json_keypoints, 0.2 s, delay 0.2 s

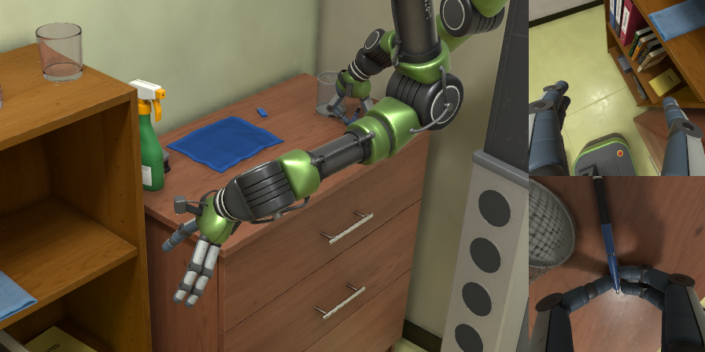R 601 -280 3, -3 -1 -100, -86 -50 4, 7, tips 0 -13 129, 12 11 130, -12 11 130. L 205 520 136, 23 53 -82, 92 -38 1, 126, tips 0 75 145, 12 -74 147, -12 -74 147. Camera -761 1136 994, 66 -55 -51, -63 -78 3
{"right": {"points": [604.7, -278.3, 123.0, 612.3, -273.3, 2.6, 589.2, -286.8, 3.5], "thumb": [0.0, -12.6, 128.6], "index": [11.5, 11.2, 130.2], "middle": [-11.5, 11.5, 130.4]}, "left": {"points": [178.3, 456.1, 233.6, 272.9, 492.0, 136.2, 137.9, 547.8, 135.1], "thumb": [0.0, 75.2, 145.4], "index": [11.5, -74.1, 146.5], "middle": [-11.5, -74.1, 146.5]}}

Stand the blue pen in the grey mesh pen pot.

{"right": {"points": [604.8, -278.1, 153.5, 609.5, -274.8, 33.2, 592.2, -284.9, 33.9], "thumb": [0.0, -10.8, 127.5], "index": [11.5, 10.2, 129.9], "middle": [-11.5, 9.9, 129.7]}, "left": {"points": [177.9, 456.4, 233.6, 272.5, 492.3, 136.2, 137.5, 548.0, 135.2]}}
